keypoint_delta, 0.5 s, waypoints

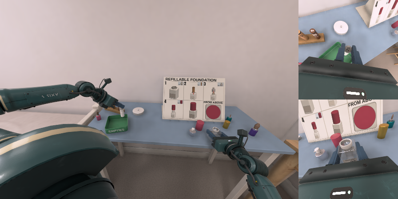R 355 414 407, -3 21 98, 100 0 3, 44. L -165 298 498, 50 70 51, 72 -1 -69, 20. Base. Head 44 28. Camera 1212, 0 46 89, 100 0 0

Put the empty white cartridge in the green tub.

R501501499521499501474499500 L460528506487500512500499496 B500500500
